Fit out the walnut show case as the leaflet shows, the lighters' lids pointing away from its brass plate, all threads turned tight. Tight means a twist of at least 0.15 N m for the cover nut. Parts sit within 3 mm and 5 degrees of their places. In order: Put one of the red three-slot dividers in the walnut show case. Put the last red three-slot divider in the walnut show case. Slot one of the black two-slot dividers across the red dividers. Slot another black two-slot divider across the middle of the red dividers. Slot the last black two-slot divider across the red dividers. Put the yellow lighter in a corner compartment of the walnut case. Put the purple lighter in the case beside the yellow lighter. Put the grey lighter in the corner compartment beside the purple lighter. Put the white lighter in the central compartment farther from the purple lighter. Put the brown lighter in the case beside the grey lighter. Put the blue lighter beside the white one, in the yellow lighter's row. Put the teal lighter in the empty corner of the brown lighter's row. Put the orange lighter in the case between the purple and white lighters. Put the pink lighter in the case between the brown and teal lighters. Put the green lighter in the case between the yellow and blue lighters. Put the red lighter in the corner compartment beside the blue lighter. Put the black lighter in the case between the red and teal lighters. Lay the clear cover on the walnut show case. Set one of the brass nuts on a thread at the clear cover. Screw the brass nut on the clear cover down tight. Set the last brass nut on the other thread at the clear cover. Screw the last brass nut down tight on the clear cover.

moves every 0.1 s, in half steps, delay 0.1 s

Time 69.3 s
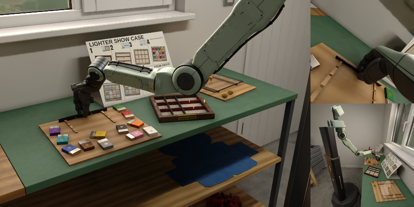C523 R429650573496600507445492583007t520543648i531569650m508569650r486549579e530590511

R500500500t500504500i500494499m500494499
Rt500504500i500495499m500495499
Rt500501499i500498499m500499499
Rt501506498i499497499m500498499r500500499
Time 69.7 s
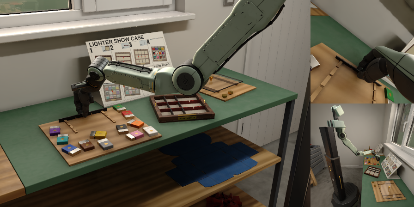C523 R429650573495600507445492583000t520545649i531564650m508564650r486549579e530590511

Rt501511496i498495498m500496497r500500496
Rt501512496m500495497
Ri499494498m499494497r500500496
Rr500500497
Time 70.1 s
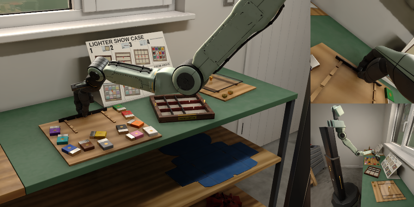C523 R429650573496600507445492583000t520547648i530564650m508564649r486549575e530590511

Rr500501497
Rr500501497
R500496500
R502472500m500495498r500501497
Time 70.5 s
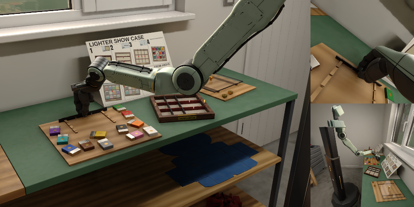C523 R429649573496600507445492583000t520546648i531564650m508564649r486550571e530590511

R508448501500498500500
R533444508500490500500r500501497
R560452513500482500500
R581462519500476500500
